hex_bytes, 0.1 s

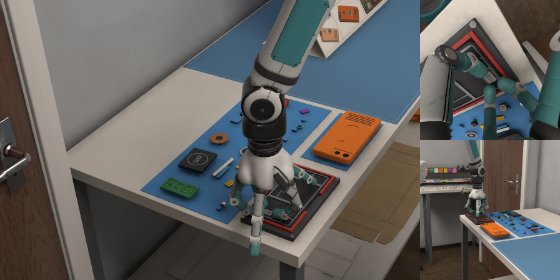R 53 856 995, 1 100 0, -84 1 55, 21, tips 0 -19 133, 110 -36 131, 11 15 133, -11 15 133, -110 -36 131. Base. Camera 874, -4 57 82, 100 6 0

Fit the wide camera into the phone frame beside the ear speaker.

7FF8087CF800800800DC3800800800800800800800800800800800800800800800800800800
